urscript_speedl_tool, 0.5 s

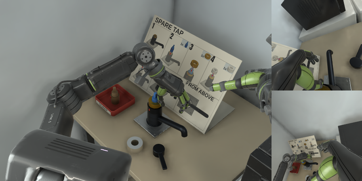R 206 490 556, -58 54 60, 79 22 57, 96, tips 15 -12 123, 21 106 124, 4 106 125, -13 107 122, -28 104 102. L 113 861 848, 0 100 1, -95 0 31, 53, tips 12 -18 124, 24 -86 125, 6 -86 125, -10 -40 66, -22 -39 59. Base. Camera 983, -1 68 73, 100 1 0

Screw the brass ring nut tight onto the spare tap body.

speedl(in_tool([0.001, 0.000, 0.002, 0.00, 0.00, 0.00]), a=5) # right
rq_move(0) # right
set_thumb([0.000, 0.000, 0.000]) # right
set_index([0.000, 0.000, 0.000]) # right
set_middle([0.000, 0.000, 0.000]) # right
set_ring([0.000, 0.000, 0.000]) # right
set_little([0.000, 0.000, 0.000]) # right
speedl(in_tool([0.006, 0.082, 0.002, 0.00, 0.00, 0.00]), a=5) # left
rq_move(79) # left
set_thumb([0.001, 0.010, 0.000]) # left
set_index([0.000, 0.000, 0.000]) # left
set_middle([0.000, 0.000, 0.000]) # left
set_ring([0.000, 0.000, 0.000]) # left
set_little([0.000, 0.000, 0.000]) # left
set_base([-0.001, 0.000, 0.004])
